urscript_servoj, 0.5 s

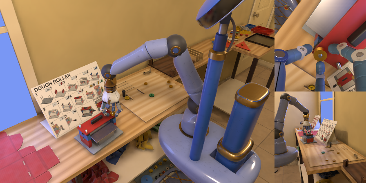R joints -47 19 -3 103 1 58 29, 374 310 132, 1 1 -100, 97 26 1, 35, tips 0 -25 147, 22 12 146, -22 13 147. Torso joints 517. Base. Camera -396 796 909, 62 -53 -58, -66 -75 -1
servoj([-0.8138, 0.3342, -0.0439, 1.7914, 0.0190, 1.0063, 0.5012])
rq_move(193)
set_thumb([0.000, -0.025, 0.147])
set_index([0.022, 0.012, 0.146])
set_middle([-0.022, 0.013, 0.147])
set_torso([0.517])
set_base([0.000, 0.000, 0.0000])

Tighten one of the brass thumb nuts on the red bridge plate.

servoj([-0.7673, 0.3434, 0.0122, 1.7936, -0.0033, 1.0015, 0.2090])
rq_move(247)
set_thumb([0.000, -0.001, 0.137])
set_index([-0.005, -0.003, 0.132])
set_middle([0.006, -0.003, 0.132])
